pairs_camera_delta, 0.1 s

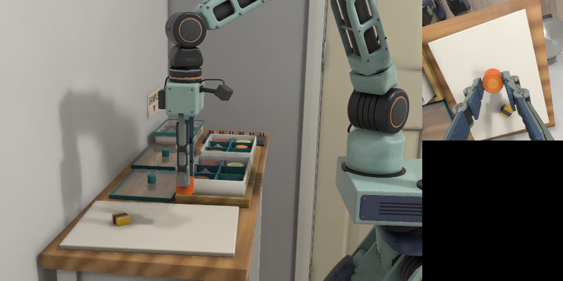R -52 63 1123, -1 97 23, -13 23 -96, 36. Base. Camera 459, 1 -97 -24

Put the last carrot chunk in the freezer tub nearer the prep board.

position x=+20 y=-10 z=+46 rotation rx=+0.3 ry=+0.1 rz=-0.2 grip=-3
